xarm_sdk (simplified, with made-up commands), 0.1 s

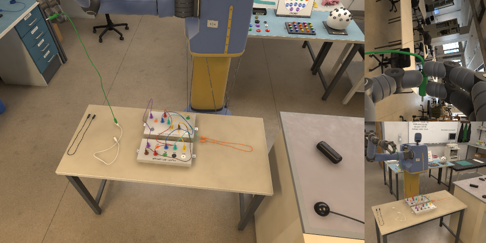R 734 -700 830, 85 48 -21, 31 -14 94, 1, tips 0 -15 160, 15 6 162, -15 11 160. Base. Camera 1591 -227 1249, -64 -1 -77, -1 100 0
arm.set_servo_cartesian([733.6, -699.9, 830.3, 102.5, -15.8, 116.2])
arm.set_gripper_position(4)
arm.move_thumb(0.0, -14.8, 159.5)
arm.move_index(15.2, 6.1, 161.5)
arm.move_middle(-15.2, 10.9, 160.3)
base.move(0.0, 0.0, 0.0)

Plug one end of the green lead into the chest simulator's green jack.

arm.set_servo_cartesian([733.5, -699.9, 830.3, 102.5, -15.8, 116.2])
arm.set_gripper_position(0)
arm.move_thumb(0.0, 4.2, 146.5)
arm.move_index(15.2, -10.9, 150.5)
arm.move_middle(-15.2, -4.1, 151.3)
base.move(-0.1, 0.0, 0.0)
